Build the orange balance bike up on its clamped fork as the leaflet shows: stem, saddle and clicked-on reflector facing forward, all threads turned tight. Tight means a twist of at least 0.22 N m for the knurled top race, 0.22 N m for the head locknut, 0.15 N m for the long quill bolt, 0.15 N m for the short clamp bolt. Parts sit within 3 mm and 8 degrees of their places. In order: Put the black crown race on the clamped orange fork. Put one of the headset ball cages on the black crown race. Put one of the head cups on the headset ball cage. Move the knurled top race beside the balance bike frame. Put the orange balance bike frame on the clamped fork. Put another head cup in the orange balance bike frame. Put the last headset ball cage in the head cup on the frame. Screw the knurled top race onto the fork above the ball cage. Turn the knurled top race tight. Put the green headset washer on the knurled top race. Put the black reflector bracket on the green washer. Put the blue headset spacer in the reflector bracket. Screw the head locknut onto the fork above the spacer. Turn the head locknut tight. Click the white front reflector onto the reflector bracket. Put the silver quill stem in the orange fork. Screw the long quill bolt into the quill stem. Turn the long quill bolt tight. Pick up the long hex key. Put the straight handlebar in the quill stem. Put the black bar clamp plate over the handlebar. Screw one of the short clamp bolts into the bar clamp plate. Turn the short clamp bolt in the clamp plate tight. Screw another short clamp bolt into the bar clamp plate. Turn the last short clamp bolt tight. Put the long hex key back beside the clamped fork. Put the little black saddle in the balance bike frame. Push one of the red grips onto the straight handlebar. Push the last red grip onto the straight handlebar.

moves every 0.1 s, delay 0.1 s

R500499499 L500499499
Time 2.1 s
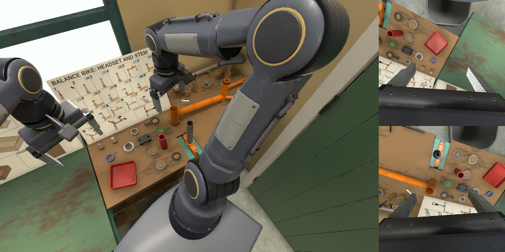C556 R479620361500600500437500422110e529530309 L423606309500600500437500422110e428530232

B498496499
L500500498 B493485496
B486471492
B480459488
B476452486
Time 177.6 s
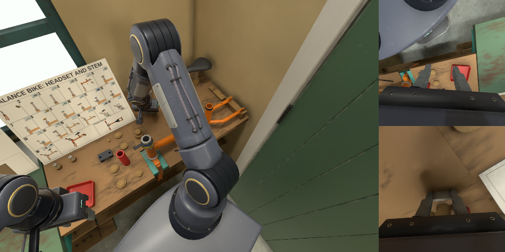C556 R448679394502594534400500504039e477557347 L428624268500600500403500474045e426529198

R501475493500502500500
R500466481500507501500
R501460467500511500500
R501458459500514500500
R502456454500518500500
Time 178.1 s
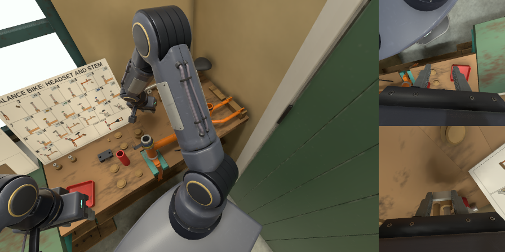C556 R448663384505594534401500516039e483547339 L428624268500600500403500474045e426529198

R502457452499521500500
R502457451499524499500
R503459451499526499500
R503459449500526500500
R502463448500525500500
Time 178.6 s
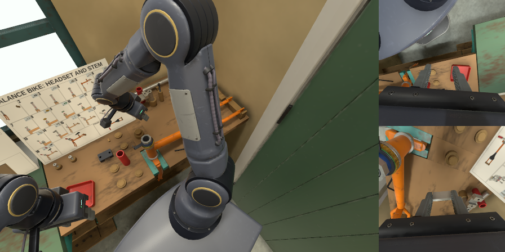C556 R449643362517594530414499550039e492534322 L428624268500600500403500474045e426529199

R502469446499524499500
R501484445499521499500
R501498447500516500500
R501508461500510500500
R501511479499505500500
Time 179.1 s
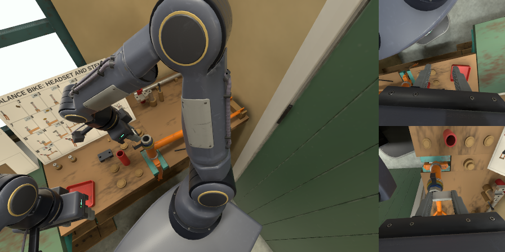C556 R450631331527594521441499581039e497530314 L428624269500600500403500474045e425529199

R501508491
hold
R500500499500500500500
hold
hold
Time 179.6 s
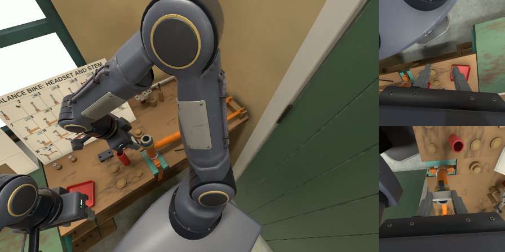C556 R449634328528594519443500582039e494530313 L428624269500600500403500474045e425529199

R501499500
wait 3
R499500498
R497500496
R496500496
R497500496
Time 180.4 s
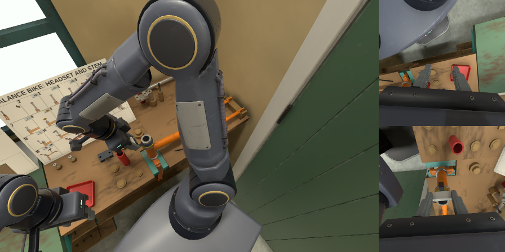C556 R449634328528594519443500582039e493530312 L428624269500600500403500474045e425529199

R497500496
R496500496500501500500
R497502497
R498503497
R500504498
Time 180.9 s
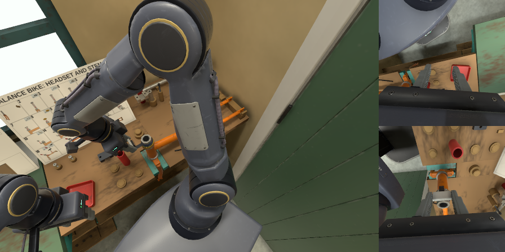C556 R446635326529594519444500583039e491531312 L428624269500600500403500474045e426529199

R500504499
R501505500
R501499499
hold
R501500500
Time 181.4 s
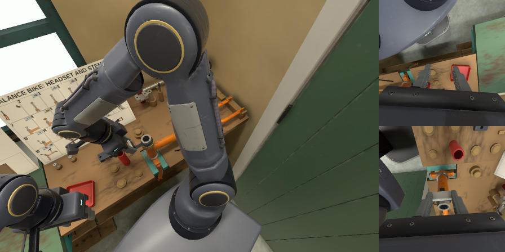C556 R446636326529594519444500583039e489531312 L428624269500600500403500474045e425529199

hold
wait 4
R500500499500502500500
R500501499
R501501499500499500500
R501500499500497501500
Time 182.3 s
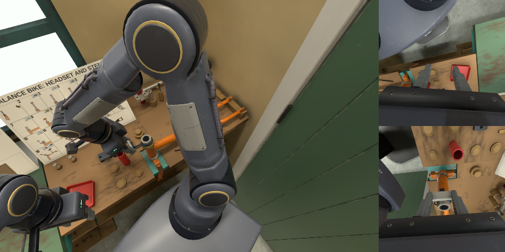C556 R446637325529594518445500584039e489531312 L428624269500600500403500474045e425529199

R500500499500496501500
R500501500500498500500
R500501500500501500500
R500501500500503500500
R501501500500504500500
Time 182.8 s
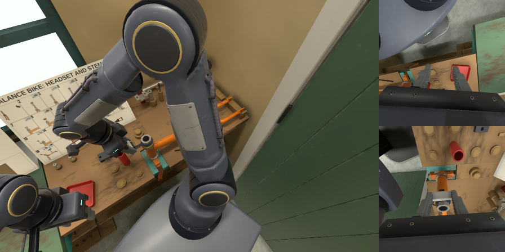C556 R446637326528594520442500582039e489531312 L428624269500600500403500474045e425529199

R502501500
R502501499501499500500
R502501499500497500500
R502501499500496500500
R502501500
